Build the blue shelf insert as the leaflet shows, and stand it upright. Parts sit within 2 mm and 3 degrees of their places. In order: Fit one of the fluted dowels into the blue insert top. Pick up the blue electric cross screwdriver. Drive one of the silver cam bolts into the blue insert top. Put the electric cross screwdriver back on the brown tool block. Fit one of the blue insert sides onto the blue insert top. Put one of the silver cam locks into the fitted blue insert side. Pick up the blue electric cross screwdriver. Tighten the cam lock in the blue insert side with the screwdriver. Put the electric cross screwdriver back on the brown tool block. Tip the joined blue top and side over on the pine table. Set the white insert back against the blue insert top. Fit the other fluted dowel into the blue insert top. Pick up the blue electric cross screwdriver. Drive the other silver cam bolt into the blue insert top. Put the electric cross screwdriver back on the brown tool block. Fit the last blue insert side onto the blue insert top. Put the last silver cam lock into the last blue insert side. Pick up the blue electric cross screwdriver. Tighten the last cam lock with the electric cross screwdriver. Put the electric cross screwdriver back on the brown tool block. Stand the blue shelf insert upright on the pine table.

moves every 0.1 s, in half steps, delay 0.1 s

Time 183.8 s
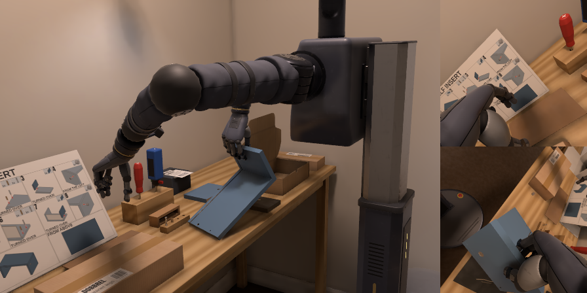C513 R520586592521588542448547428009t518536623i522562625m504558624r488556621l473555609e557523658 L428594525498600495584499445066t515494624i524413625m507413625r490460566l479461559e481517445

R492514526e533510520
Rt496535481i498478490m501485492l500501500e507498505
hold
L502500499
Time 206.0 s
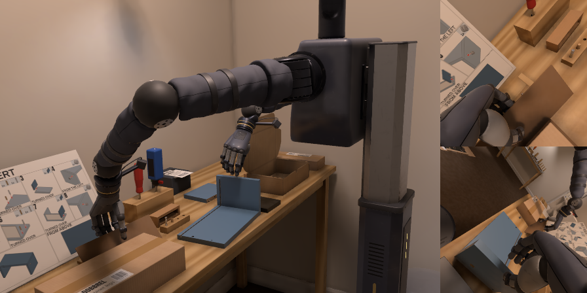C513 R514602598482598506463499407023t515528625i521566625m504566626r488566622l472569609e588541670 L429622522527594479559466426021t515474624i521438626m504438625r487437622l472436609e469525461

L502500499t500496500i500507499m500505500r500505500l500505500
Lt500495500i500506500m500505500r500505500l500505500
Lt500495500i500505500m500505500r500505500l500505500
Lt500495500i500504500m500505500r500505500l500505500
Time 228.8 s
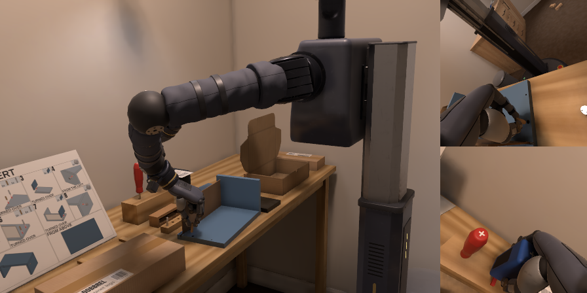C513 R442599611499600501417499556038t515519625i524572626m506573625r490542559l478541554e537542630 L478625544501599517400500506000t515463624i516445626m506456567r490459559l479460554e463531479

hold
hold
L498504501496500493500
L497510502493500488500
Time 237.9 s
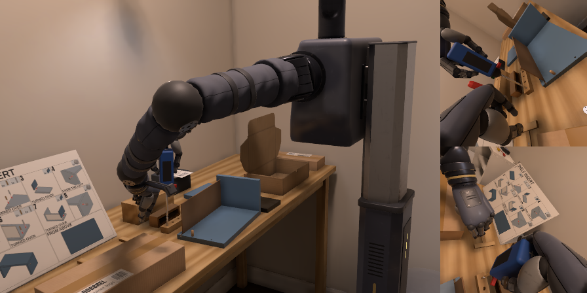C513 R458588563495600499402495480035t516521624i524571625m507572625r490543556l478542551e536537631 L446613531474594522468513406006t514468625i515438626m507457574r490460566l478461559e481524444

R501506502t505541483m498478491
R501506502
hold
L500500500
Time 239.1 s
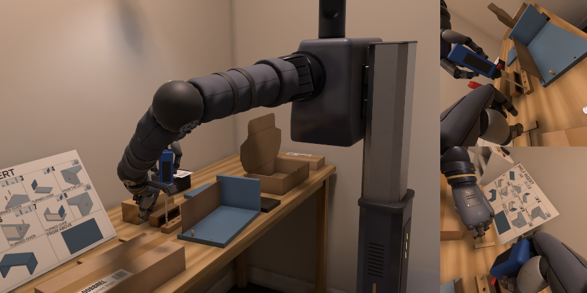C513 R458589563495600498402495480035t517521624i524571625m506571625r490543556l478542551e536537631 L446613531474594522468513406006t514468625i515438626m507457574r490460566l478461559e481524444

hold
hold
R499504503501500497500
R498504504501500495500
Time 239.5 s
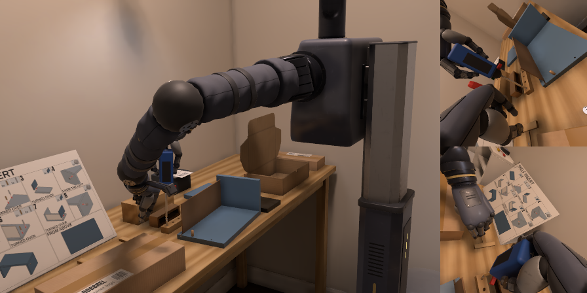C513 R458589563495600498402495480035t517521624i524571625m505571625r490543556l478542551e536537631 L446613531474594522468513406006t514468625i515438626m507457574r490460566l478461559e481524444

R496504505
R496504505501500495500
R496504505t502541484
R496504505500500496500
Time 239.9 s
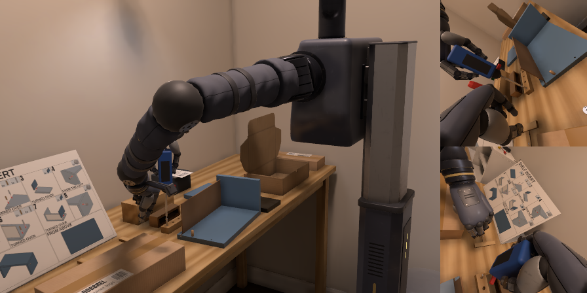C513 R457589563498600499402498480035t517521624i524571625m505571625r490543556l478542551e536537630 L446613531474594522468513406006t514468625i515438626m507457574r490460566l478461559e481524444

R498504504
hold
hold
hold
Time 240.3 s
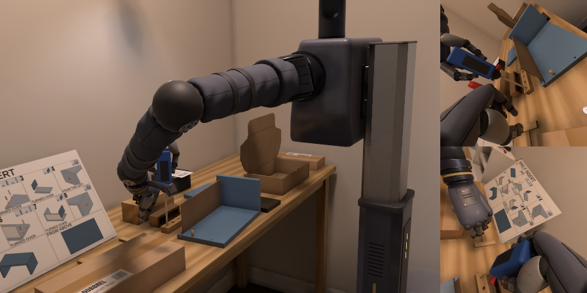C513 R456589564499600498402499480035t516521624i524571625m505571625r490543556l478542551e535536630 L446613531474594522468513406006t514468625i515438626m507457574r490460566l478461559e481524444

Rt501541484
hold
hold
hold
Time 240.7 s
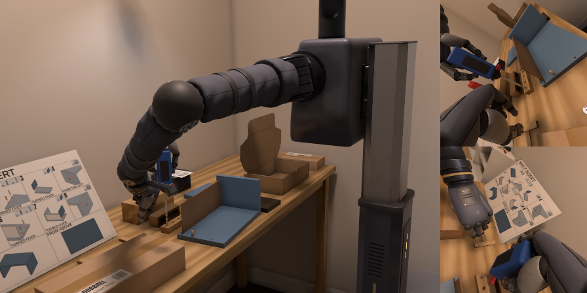C513 R456589564499600498402499480035t515521624i524571625m505571625r490543556l478542551e535536630 L446613531474594522468513406006t514468625i515438626m507457574r490460566l478461559e481524444

hold
hold
hold
R499502503
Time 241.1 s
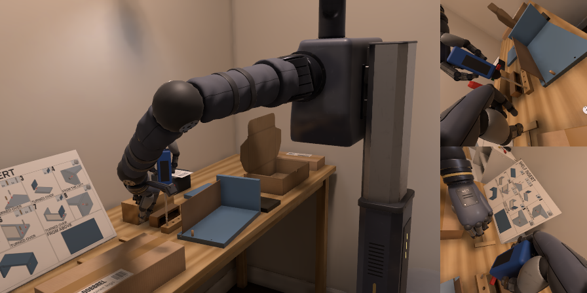C513 R456589564499600498402499480035t515521624i524571625m505571625r490543556l478542551e535536630 L446613531474594522468513406006t514468625i515438626m507457574r490460566l478461559e481524444

R499496503
R501490502
R501482502502500499500
R501480502
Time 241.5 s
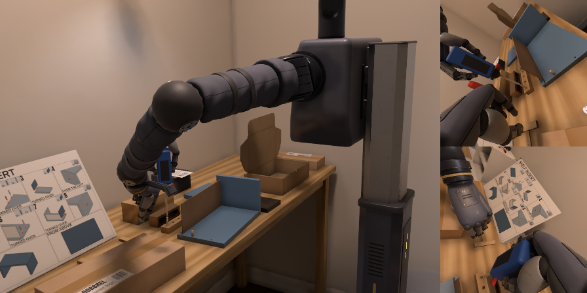C513 R456588564500600498402500480035t514521624i524571625m505571625r490543556l478542551e535536630 L446613531474594522468513406006t514468625i515438626m507457574r490460566l478461559e481524444

R502486499
hold
hold
hold
R503498501499500503500
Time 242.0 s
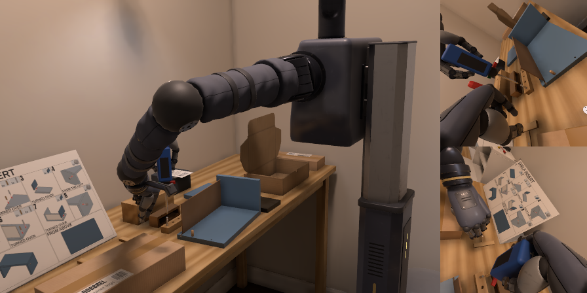C513 R456586564500600499402500480035t514521624i524571625m505571625r490543556l478542551e535535630 L446613531474594522468513406006t514468625i515438626m507457574r490460566l478461559e481524444

R508500502496500505500e508502514
R509504504496500505500e509504516
R506506503496500505500e506506510
R503506501
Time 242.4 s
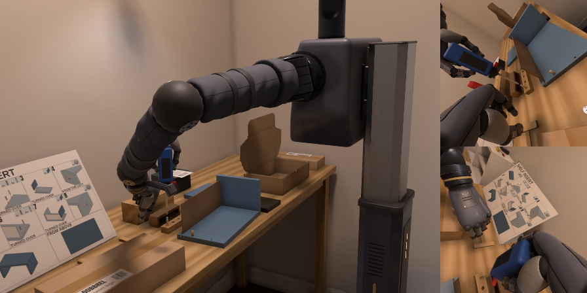C513 R458587564497600497402496480035t514521624i524571625m505571625r490543556l478542551e536535632 L446613531474594522468513406006t514468625i515438626m507457574r490460566l478461559e481524444

R500504500
R502504499
R502504499
R500504500
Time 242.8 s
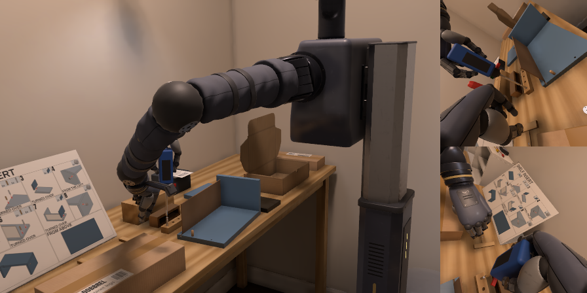C513 R458588564496600496402495480035t514521624i524571625m505571625r490543556l478542551e537536633 L446613531474594522468513406006t514468625i515438626m507457574r490460566l478461559e481524444

R500502500
hold
hold
hold
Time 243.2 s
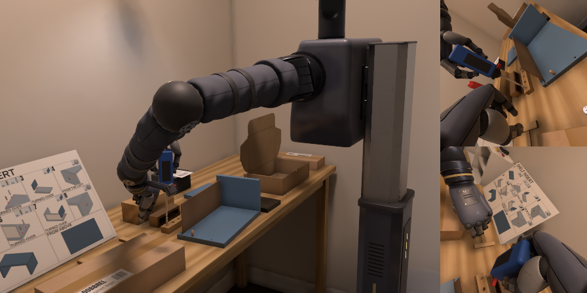C513 R457589564496600496402495480035t514521624i524571625m505571625r490543556l478542551e537537632 L446613531474594522468513406006t514468625i515438626m507457574r490460566l478461559e481524444

R501500502
R501502502
hold
hold
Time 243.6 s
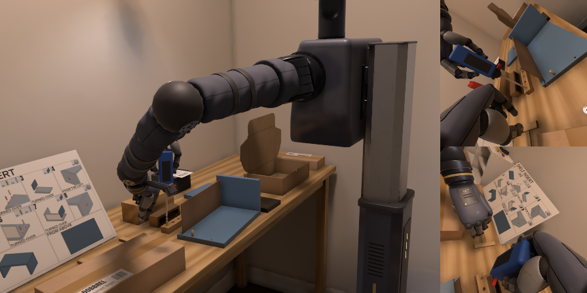C513 R457589564496600496402495480035t514521624i524571625m505571625r490543556l478542551e537537632 L446613531474594522468513406006t514468625i515438626m507457574r490460566l478461559e481524444

R500496500
R500492500
R502486499
R502482499
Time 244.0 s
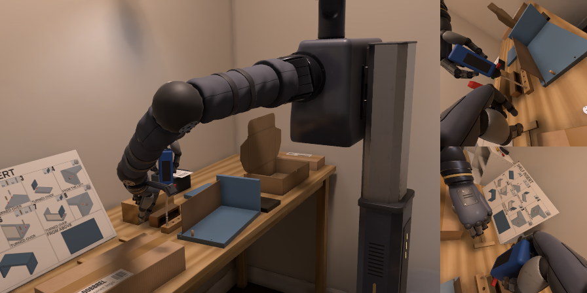C513 R457589564496600496402496480035t514521624i524571625m505571625r490543556l478542551e537537632 L446613531474594522468513406006t514468625i515438626m507457574r490460566l478461559e481524444

R500480500
R500478500
R502484499
hold
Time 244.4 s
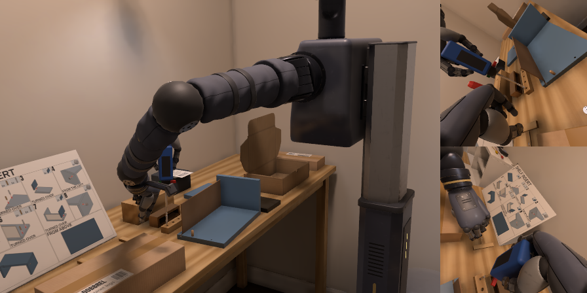C513 R457585564496600496402495480035t514521624i524571625m505571625r490543556l478542551e536535633 L446613531474594522468513406006t514468625i515438626m507457574r490460566l478461559e481524444

hold
hold
R503466489
R508440474498498501500
R518452448495498503500e489480485
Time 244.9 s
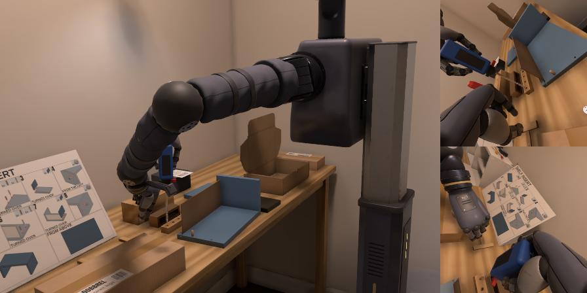C513 R458582564496600496402496480035t514521624i524571625m505571625r490543556l478542551e536534633 L446613531474594522468513406006t514468625i515438626m507457574r490460566l478461559e481524444

R529484427495498503500e488498475
R544502421496498500500e487508470
R557508432496500498500e489512474
R570506445498502497500e494506485
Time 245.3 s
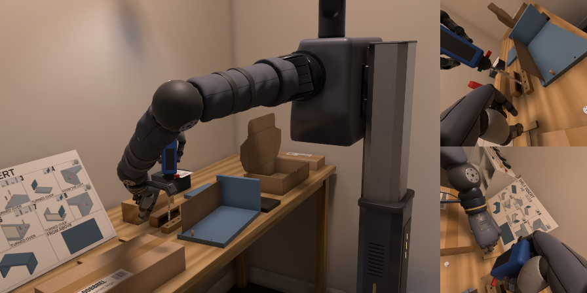C513 R464577550495600493403493479035t514521624i524571625m505571625r490543556l478542551e533532628 L446613531474594522468513406006t514468625i515438626m507457574r490460566l478461559e481524444

R580500458501502495500
R586492468505502493500
R584490477506500494500
R568514486507500496500
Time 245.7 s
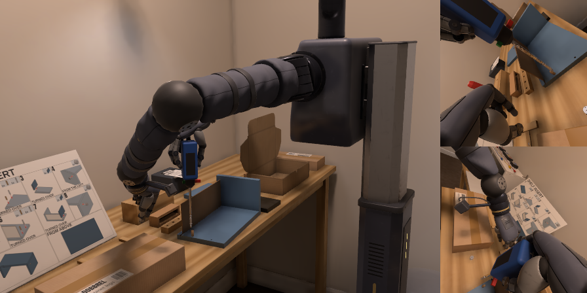C513 R480578540498600493402497480035t514521624i524571625m505571625r490543556l478542551e532533625 L446613531474594522468513406006t514468625i515438626m507457574r490460566l478461559e481524444

R549540492504500495500e505530497
R527544498502500496500e510552494
R508532502e513554495
R500516500e510534497
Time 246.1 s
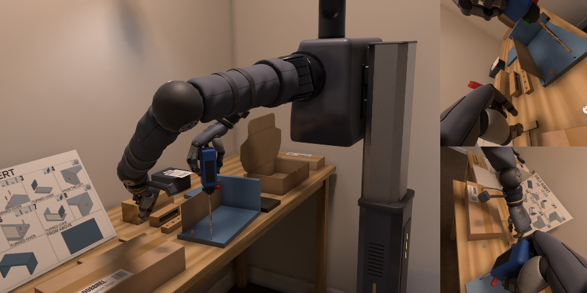C513 R491584538501600497402500480035t514521624i524571625m505571625r490543556l478542551e533539624 L446613531474594522468513406006t514468625i515438626m507457574r490460566l478461559e481524444

R500504500e503510498
hold
hold
R498500501
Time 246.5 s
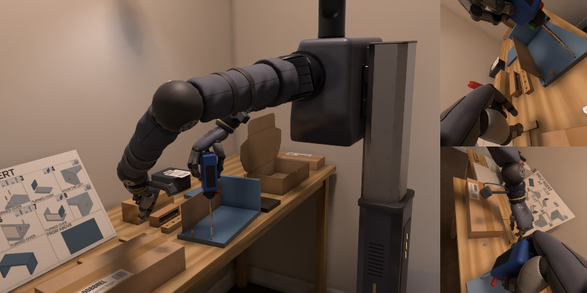C513 R491586538501600497402500480035t514521624i524571625m505571625r490543556l478542551e534544623 L446613531474594522468513406006t514468625i515438626m507457574r490460566l478461559e481524444

R498502501
R498502501
R497502499
hold
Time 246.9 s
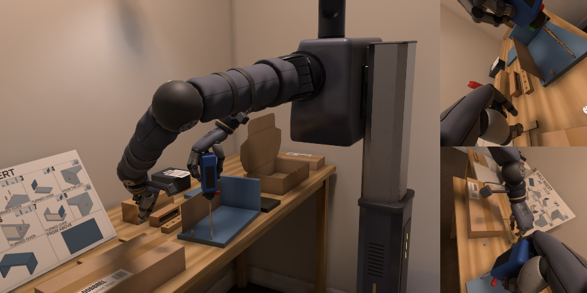C513 R491587538501600497402500480035t514521624i524571625m505571625r490543556l478542551e535544623 L446613531474594522468513406006t514468625i515438626m507457574r490460566l478461559e481524444

hold
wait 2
R503498501
R503502501
R500504500
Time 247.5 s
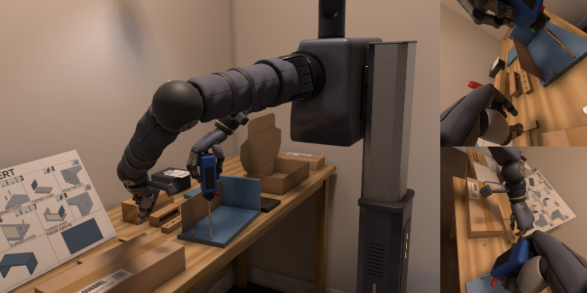C513 R491587538501600497402500480035t514521624i524571625m505571625r490543556l478542551e535544623 L446613531474594522468513406006t514468625i515438626m507457574r490460566l478461559e481524444

R500502500
R500502500
R503502501e504514500
Re506518499
